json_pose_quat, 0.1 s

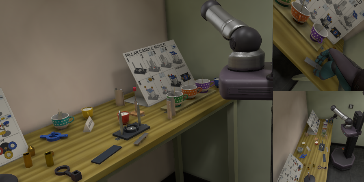R 173 -478 16, -1 0 -100, 98 -18 -1, 21, tips 15 28 124, 24 65 125, 6 64 126, -10 40 66, -21 39 60. Base. Camera -2 1327 590, 36 -89 -29, -93 -35 -10
{"arm": {"position": [0.173, -0.478, 0.016], "rotation": [0.001, -0.768, -0.640, 0.003], "gripper": 0.021, "thumb": [0.015, 0.028, 0.124], "index": [0.024, 0.065, 0.125], "middle": [0.006, 0.064, 0.126], "ring": [-0.010, 0.040, 0.066], "little": [-0.021, 0.039, 0.060]}, "base": [0.000, 0.000, 0.000]}

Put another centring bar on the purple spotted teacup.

{"arm": {"gripper": 0.014, "thumb": [0.015, 0.032, 0.124], "index": [0.024, 0.060, 0.125], "middle": [0.006, 0.058, 0.126], "ring": [-0.011, 0.040, 0.066]}}
